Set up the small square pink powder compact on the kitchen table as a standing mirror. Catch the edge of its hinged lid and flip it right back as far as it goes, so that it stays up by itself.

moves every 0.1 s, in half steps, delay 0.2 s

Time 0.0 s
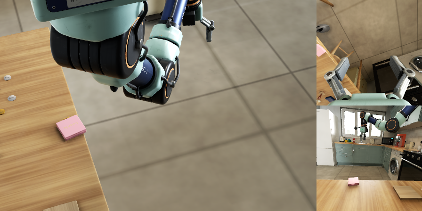C546 R519723532505600506600495502096e494692460

hold
B501501499
B503503495
B506507489
B509510483
B512514477
B516517472
B519520467
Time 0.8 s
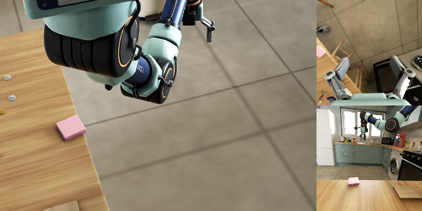C546 R519723532505600505600495498096e492692461

B521522462
B524526456
B527529451
B530531448
B533534442
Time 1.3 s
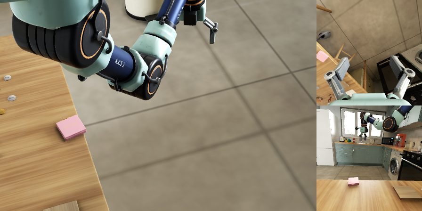C546 R521723532506600505599495486096e485692465

B536536438
B538538433
B539539432
B542542427
B543543426
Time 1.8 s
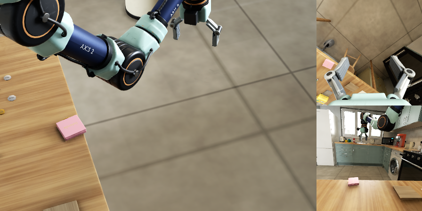C546 R525723531507600503593495463096e473692476

B546545420
B547546419
B548547418
B550549415
B550549413
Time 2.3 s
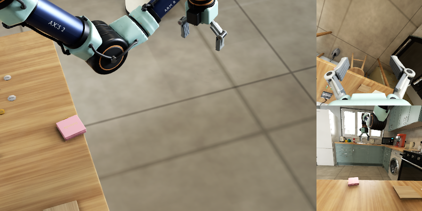C546 R528723530507600502580495440096e465692488

B551549413
B551550413
B551550413
B550549413
B552550411
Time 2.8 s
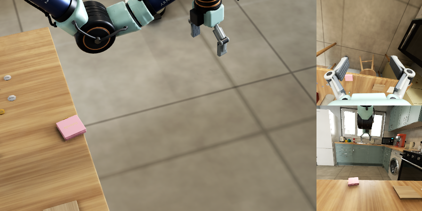C546 R532723527507600499555495416096e458692512

B551549413
B551549414
B549548415
B548547418
B546546420
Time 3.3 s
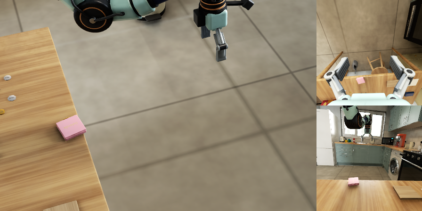C546 R535723523507600497528495404096e459692528

B545545422
B542542426
B541540430
B539539432
B537538435
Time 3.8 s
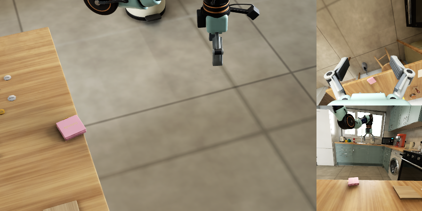C546 R536723519506600495499495400096e465692545

B534535439
B531532445
B528529450
B526527454
B523525459
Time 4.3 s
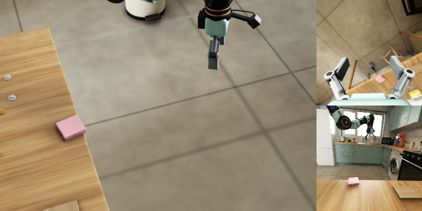C546 R536723515504600494476495403096e473692557

B520522465
B517518469
B514515474
B511512480
B508509486
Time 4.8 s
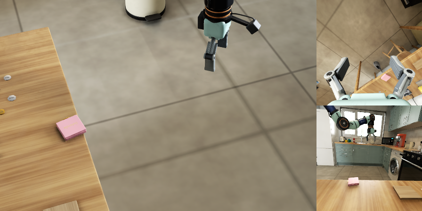C546 R536723513503600493462495408096e480692564

B504505492
hold
hold
hold
hold
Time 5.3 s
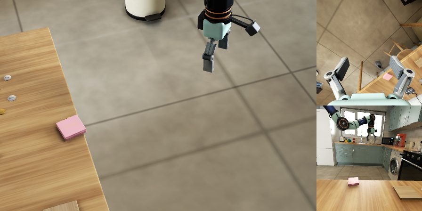C546 R536723512503600493458495410096e482692566

R490500502495498493500
R476502503489494488500
R450510509483488483500
R431512512480484477500
R411514518480482480500
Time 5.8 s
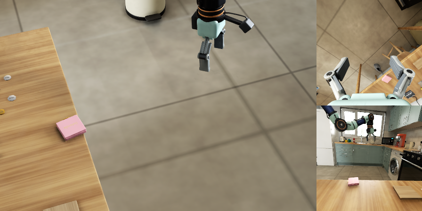C546 R531724513511598486461492408096e475698571

R405514519480480486500
R398518520482478490500
R398520520485480495500
R395520521487480500500
R396522519490480502500
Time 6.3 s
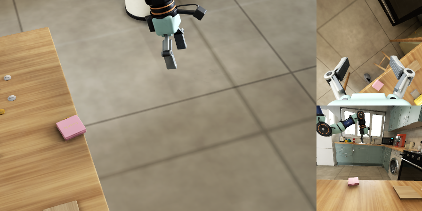C546 R508727518527593475475481405096e456708586

R398524518490482505500
R398526518489482506460
R396528519489482506460
R398530518491482508460
R398532518487482510460
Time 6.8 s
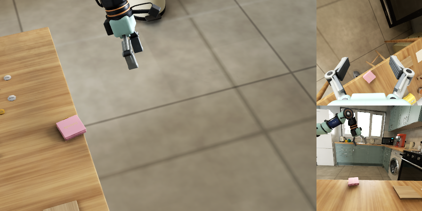C546 R481733523530591471493471404091e442710605

R399536516485484511460
R402540513481486510462
R403542506477488512500
R402548503473490513500
R406554499471492515500
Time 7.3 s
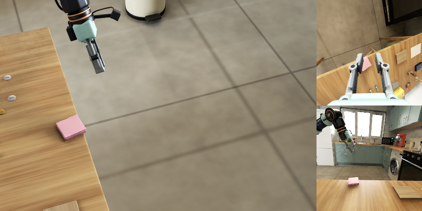C546 R454742527529588462510458410023e444708622

R412560501473492516500
R415568506472492518500
R425578507473492519500
R438586508474494518500
R457582500477494515500
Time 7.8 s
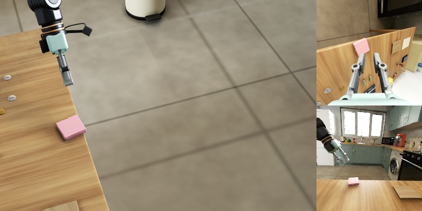C546 R429760528522578442526438426022e457706626

R477574496482492511500
R488558492488494508500
R495542493490496505500
R500524497495498503500
hold
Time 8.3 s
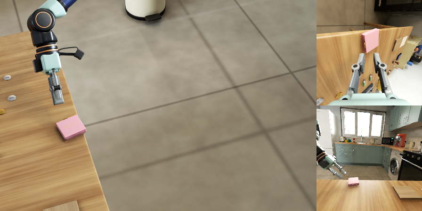C546 R423776527520570432535430438022e458707621

hold
hold
R509524487500498500500
R518544476
R518538476
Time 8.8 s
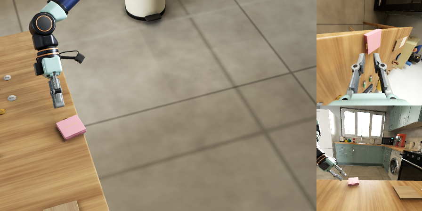C546 R423778527520569431537429439022e457707620

R513524485
R509512489
R508504488
R506502490
R505500491
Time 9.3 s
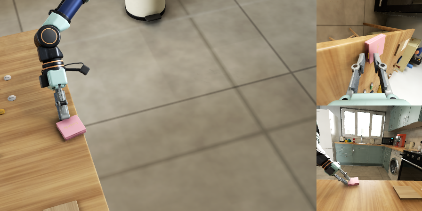C546 R427786522520569431537429440022e452709618

R504498495
R504492495
R503484497
R503478497
R502474494
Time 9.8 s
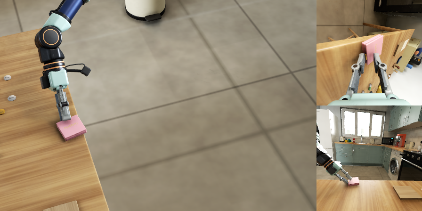C546 R428785520520569431537429440022e452709617

R505476491
R507498485
R512518484
R509510484500500500500
R506492490
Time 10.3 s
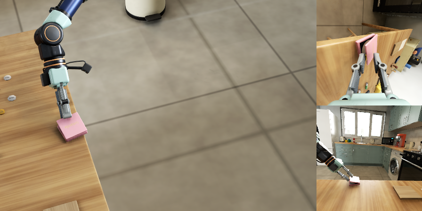C546 R430782517520569431537429440022e451709618

R506478490
R510472485
R512474484
R510480485
R506488490
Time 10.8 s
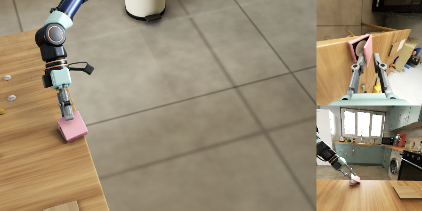C546 R432778514520570431537430439022e450709618

hold
hold
hold
R499510504495498496492
R498516509490498494484
R496512507491498495500
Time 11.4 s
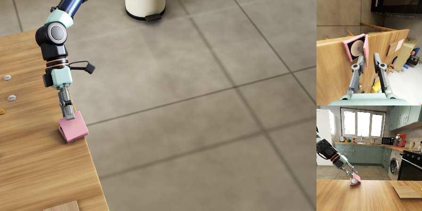C546 R433776512520570431537429440022e449709618

R497504503
hold
hold
R503496497507500504497
R505492494513500509500
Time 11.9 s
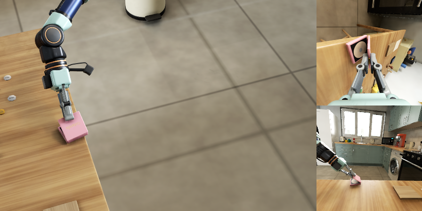C546 R432778513524565428536425444004e450709617

R506490490522500514500
R508486488527500518500
R507486485528500519500
R510486485530500520500
R510488482531500519500
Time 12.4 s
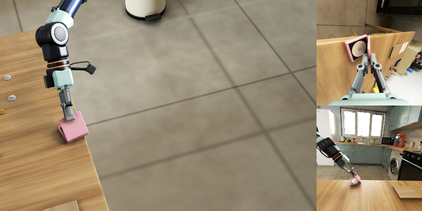C546 R433776511517577439542438434004e447709616

R510490482530500518500
R510492482531500519500
R510492482531500519500
R511494481531500519500
R511496481531500519500
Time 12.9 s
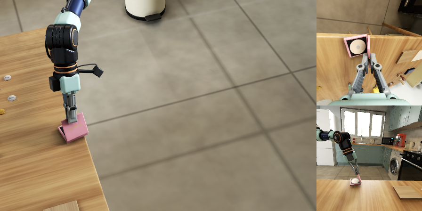C546 R436773507502593463550467420004e443710605

R513498482531500519500
R511500481531500519500
R512502484531500519500
R511502481530500518500
R513504482531500519500
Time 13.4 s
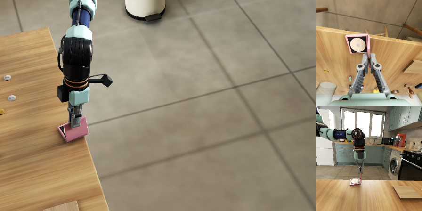C546 R439772502484598490553500415004e444708584

R512506484531500519500
R512508484531500519500
R510510485528500516500
R508510488521500513500
R505508494513498509500
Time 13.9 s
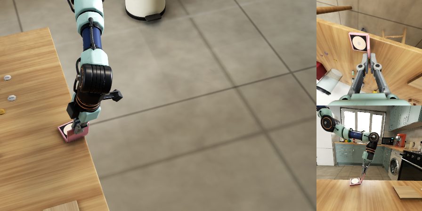C546 R442773497467593518550533420004e450698560

R502504501507500504500
R500502503
R499502502498500499500
hold
hold
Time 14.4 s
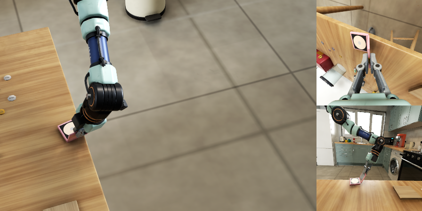C546 R443775496460587529547547425004e454688545

R500502500500500500513
hold
hold
hold
R500500500500500500519
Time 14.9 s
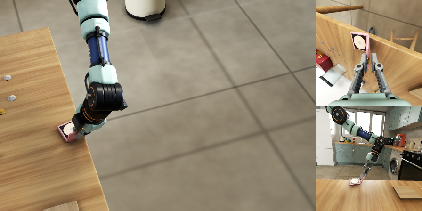C546 R443775496460587529547547425015e454688545

R507492498
R514480493498500499540
R522464493497500497532
R524448494494500495540
R524436500488500492533
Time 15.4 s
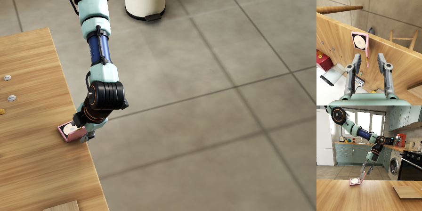C546 R444773495460587528547546425049e454689546

R519434506482500490500
R511446512485500490500
R504462511488500492500
R500480506
hold
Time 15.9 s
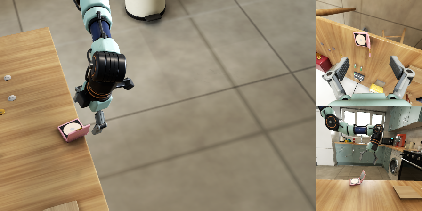C546 R450758495467593518550533420096e452698560

hold
hold
hold
hold
hold
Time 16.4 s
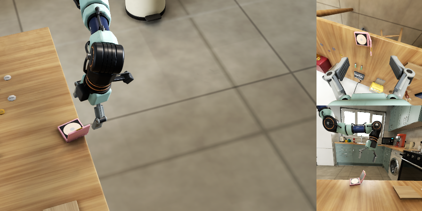C546 R450755496469594515551530419096e452700562

hold
hold
hold
hold
hold
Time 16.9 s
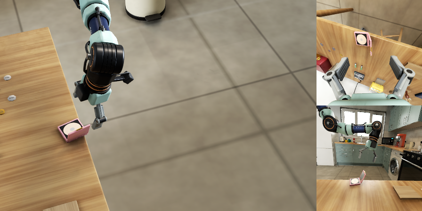C546 R450755496468594515551530419096e452700562

done
